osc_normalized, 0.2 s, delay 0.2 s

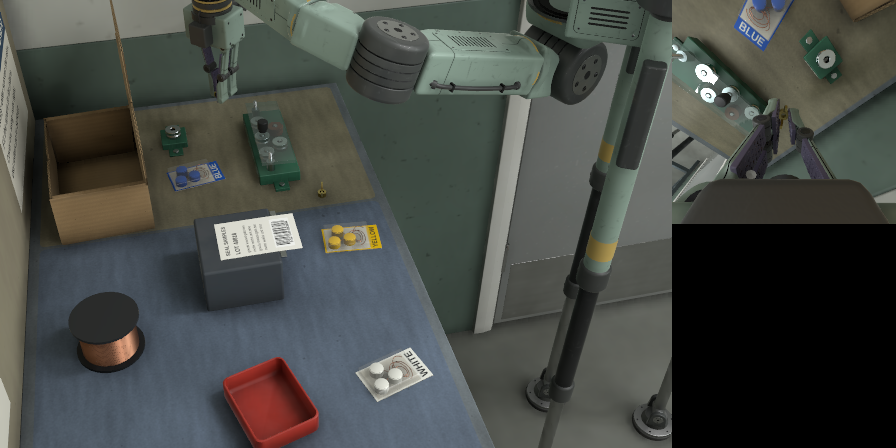R 772 112 96, 0 0 -100, 97 -23 0, 11. Base. Camera 213 1277 895, 22 -72 -66, -96 -29 0

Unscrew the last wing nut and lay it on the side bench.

[0.001, 0.005, -0.209, 0.001, -0.008, 0.046, 0.87, 0.000, 0.000, 0.000]
